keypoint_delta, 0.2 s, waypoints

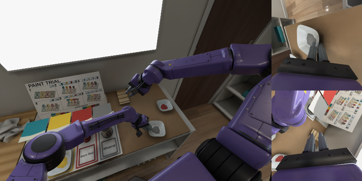R -33 416 401, -55 80 23, -74 -59 31, 16. L 84 647 310, 60 80 0, -80 60 1, 10. Base. Camera 685, 0 70 71, 100 0 0

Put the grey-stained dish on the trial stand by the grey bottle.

R500500500 L500500499508494501491506501
